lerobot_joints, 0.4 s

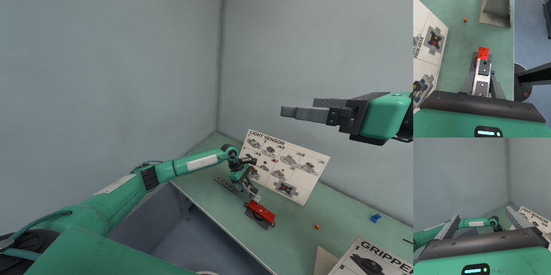R joints 70 38 -21 142 -107 86 46, 437 -105 1506, 64 70 -32, 71 -69 -11, 110. L joints 51 16 -66 85 -95 74 -59, 535 -82 1021, -27 -57 -77, -91 42 0, 36. Torso joints 835. Base. Head 15 40. Camera 139 21 1637, 74 20 -64, 26 -96 0
{"right_j1.pos": 69.7, "right_j2.pos": 37.6, "right_j3.pos": -20.6, "right_j4.pos": 142.1, "right_j5.pos": -107.5, "right_j6.pos": 86.0, "right_j7.pos": 45.7, "right_grip.pos": 100, "left_j1.pos": 51.4, "left_j2.pos": 16.4, "left_j3.pos": -66.0, "left_j4.pos": 84.7, "left_j5.pos": -94.6, "left_j6.pos": 74.3, "left_j7.pos": -59.3, "left_grip.pos": 33, "t1.pos": 835.5, "forward.pos": 0.0, "left.pos": 0.0, "turn_left.pos": 0.0, "pan.pos": 15.3, "tilt.pos": 39.5}

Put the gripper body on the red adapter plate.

{"right_j1.pos": 69.7, "right_j2.pos": 37.6, "right_j3.pos": -20.6, "right_j4.pos": 142.1, "right_j5.pos": -107.5, "right_j6.pos": 86.0, "right_j7.pos": 45.8, "right_grip.pos": 100, "left_j1.pos": 49.3, "left_j2.pos": 15.7, "left_j3.pos": -67.2, "left_j4.pos": 81.3, "left_j5.pos": -95.6, "left_j6.pos": 71.8, "left_j7.pos": -62.9, "left_grip.pos": 23, "t1.pos": 835.6, "forward.pos": 0.2, "left.pos": 0.2, "turn_left.pos": 0.0, "pan.pos": 15.3, "tilt.pos": 39.5}
